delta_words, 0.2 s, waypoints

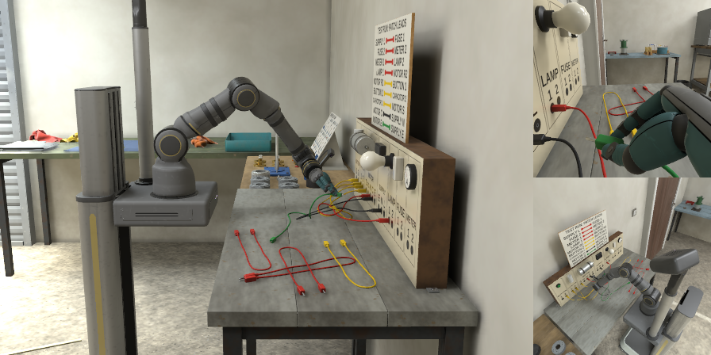R 207 387 1597, 64 63 -45, -41 -22 -89, 0, tips 14 31 104, 14 48 105, 4 34 54. Base. Camera 499, 0 21 98, 100 0 0

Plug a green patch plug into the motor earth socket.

R right 51 down 10 away 32 tipnear 3 ccw 18 tipleft 1t503530483i506471483m500500500 B500500500
